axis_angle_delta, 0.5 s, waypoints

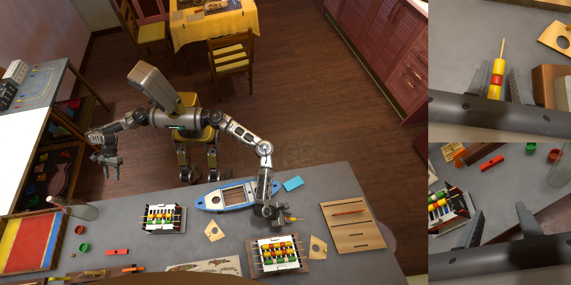R 421 -270 285, 68 -6 -73, -8 -100 0, 50. L 459 627 46, -8 70 -71, 99 12 0, 32. Base. Camera 725 452 1226, -49 -20 -85, -15 98 -15

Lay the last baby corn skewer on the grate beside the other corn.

right position: 0.0 0.0 0.0
left position: -0.1 1.5 -2.6; rotation: 0.98 0.16 -0.14 0.4
base: 0.0 0.0 0.0
